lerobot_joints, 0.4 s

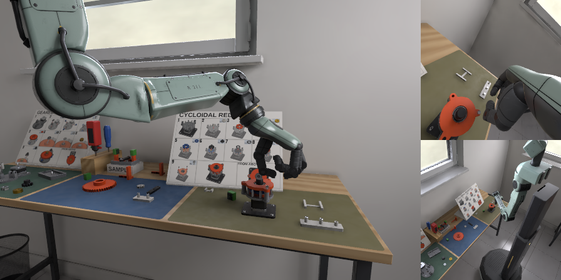R joints 27 1 97 -30 -75 54, 463 -291 893, -1 0 -100, 18 -98 0, 5, tips 22 39 129, 24 74 131, 8 52 90, -13 48 80. Torso joints 808. Base. Camera -147 -390 1096, 89 42 -17, 43 -90 -1
{"j1.pos": 27.0, "j2.pos": 0.6, "j3.pos": 96.8, "j4.pos": -29.6, "j5.pos": -75.1, "j6.pos": 54.3, "grip.pos": 4, "thumb_x.pos": 22.0, "thumb_y.pos": 39.2, "thumb_z.pos": 128.6, "index_x.pos": 23.6, "index_y.pos": 74.3, "index_z.pos": 130.9, "middle_x.pos": 8.2, "middle_y.pos": 52.4, "middle_z.pos": 89.8, "ring_x.pos": -13.3, "ring_y.pos": 48.5, "ring_z.pos": 79.6, "t1.pos": 808.1, "forward.pos": 0.0, "left.pos": 0.0, "turn_left.pos": 0.0}

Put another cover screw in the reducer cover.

{"j1.pos": 40.0, "j2.pos": 3.7, "j3.pos": 90.0, "j4.pos": -16.5, "j5.pos": -60.2, "j6.pos": 27.6, "grip.pos": 5, "thumb_x.pos": 22.0, "thumb_y.pos": 39.7, "thumb_z.pos": 128.6, "index_x.pos": 23.1, "index_y.pos": 74.6, "index_z.pos": 130.9, "middle_x.pos": 8.2, "middle_y.pos": 52.4, "middle_z.pos": 89.9, "ring_x.pos": -13.3, "ring_y.pos": 48.5, "ring_z.pos": 79.2, "t1.pos": 808.1, "forward.pos": 0.1, "left.pos": 0.0, "turn_left.pos": 0.0}
